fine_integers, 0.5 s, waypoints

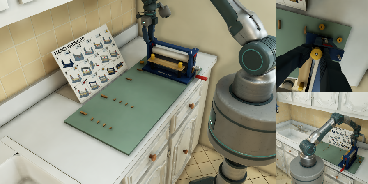R 536 -452 199, -2 -5 -100, -41 -91 5, 25. Base. Camera 290 936 852, 18 -78 -60, -98 -22 -2
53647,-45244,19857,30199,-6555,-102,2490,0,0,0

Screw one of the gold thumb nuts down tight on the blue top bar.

53660,-45451,19842,30420,-5461,-98,3987,23,14,0
